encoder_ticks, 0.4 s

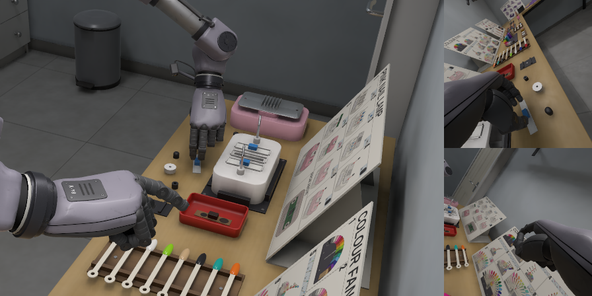R joints -34 23 127 66 -38 -53, 329 -200 293, 35 33 -88, 64 60 48, 0, tips 32 78 95, 26 110 122, 5 41 64, -11 37 59, -27 36 54. L joints -15 29 69 78 -60 -108, 208 394 41, 0 0 -100, -32 95 0, 30, tips 15 -24 124, 22 -69 125, 5 -69 125, -11 -40 66, -27 -38 60. Torso joints 700. Base. Camera 539 -691 759, -21 82 -53, 95 30 10
1665,2314,3492,2797,1619,1447,0,32,78,95,26,110,122,5,41,64,-11,37,59,-27,36,54,1872,2379,2827,2935,1362,821,30,15,-24,124,22,-69,125,5,-69,125,-11,-40,66,-27,-38,60,700,0,0,2048

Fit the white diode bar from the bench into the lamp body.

1664,2314,3492,2797,1619,1447,0,32,79,95,27,110,122,5,41,64,-11,37,58,-27,36,54,1907,2364,2758,2938,1361,775,29,14,-25,124,23,-70,125,5,-69,125,-11,-40,65,-27,-38,59,700,0,0,2048
